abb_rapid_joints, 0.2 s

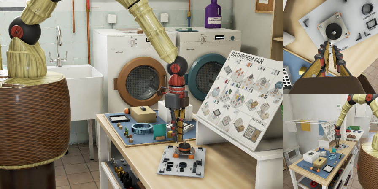R joints 53 39 35 72 1 34 22, 415 -516 71, 1 0 -100, -97 -24 -1, 8. Torso joints 396. Base. Camera -640 -1631 616, 60 76 -24, 78 -62 0
MoveAbsJ [53.5,38.7,34.6,71.8,0.6,34.3,22.2], vmax, fine, tool0;
g_MoveTo 7.8;
Set_torso [396.2];
Set_base [0.0,0.0,0.0];

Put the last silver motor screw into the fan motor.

MoveAbsJ [53.3,38.8,34.8,71.8,-0.2,33.7,23.0], vmax, fine, tool0;
g_MoveTo 6.3;
